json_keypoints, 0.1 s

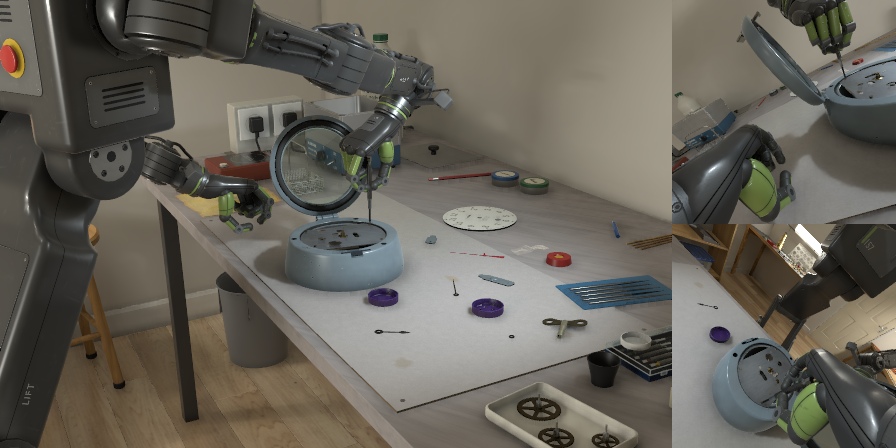R 502 -147 119, -9 3 -100, -97 22 9, 0, tips 19 36 106, 19 54 108, 7 45 62, -10 43 55, -22 42 50. L 450 79 26, 22 -29 -93, -91 29 -31, 3, tips 17 -34 107, 18 -60 107, 6 -43 74, -10 -40 66, -21 -39 59. Base. Camera -620 -997 554, 73 60 -33, 62 -78 -4
{"right": {"points": [512.8, -150.5, 238.3, 512.1, -148.8, 117.9, 492.7, -144.3, 119.7], "thumb": [18.5, 36.1, 106.0], "index": [19.2, 53.9, 107.7], "middle": [6.8, 45.1, 62.1], "ring": [-9.8, 43.0, 55.3], "little": [-22.3, 42.0, 50.2]}, "left": {"points": [422.9, 114.3, 137.2, 439.4, 82.3, 22.2, 459.9, 75.8, 29.1], "thumb": [17.4, -33.9, 106.6], "index": [18.3, -59.6, 107.4], "middle": [6.1, -43.4, 74.2], "ring": [-10.0, -40.2, 66.2], "little": [-21.4, -39.3, 59.4]}, "base": [0.0, 0.0, 0.000]}

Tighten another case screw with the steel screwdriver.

{"right": {"points": [510.4, -153.4, 236.0, 510.0, -151.8, 115.6, 493.1, -141.3, 117.5], "thumb": [19.4, 41.9, 103.3], "index": [20.2, 47.4, 104.2], "middle": [6.8, 45.2, 62.6], "ring": [-9.9, 43.2, 55.5], "little": [-21.8, 42.0, 50.8]}, "left": {"points": [423.0, 114.1, 137.2, 439.4, 82.4, 22.1, 460.1, 75.8, 29.1], "thumb": [17.3, -33.7, 106.7], "index": [18.2, -59.8, 107.5], "middle": [6.0, -43.3, 73.4], "little": [-21.1, -39.3, 59.5]}, "base": [0.0, 0.1, 0.000]}
